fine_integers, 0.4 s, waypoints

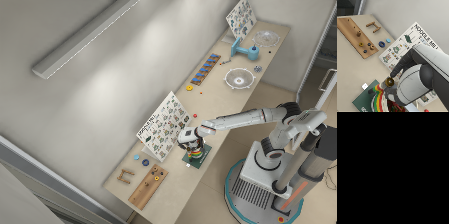R 508 265 198, -1 -1 -100, 97 24 -2, 18, tips 21 38 176, 21 95 178, 9 61 105, -14 57 94, -30 55 84. Base. Camera 88 814 1527, 41 -44 -80, -85 -50 -16
50806,26456,19777,-19328,-24738,320,1819,2108,3847,17623,2132,9455,17820,907,6137,10479,-1382,5719,9357,-3000,5542,8438,0,0,0

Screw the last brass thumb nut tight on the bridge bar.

50938,26457,19905,-18199,-25515,82,1847,2093,3850,17623,2147,9390,17808,875,6209,10445,-1391,5746,9277,-3046,5535,8474,-12,8,3
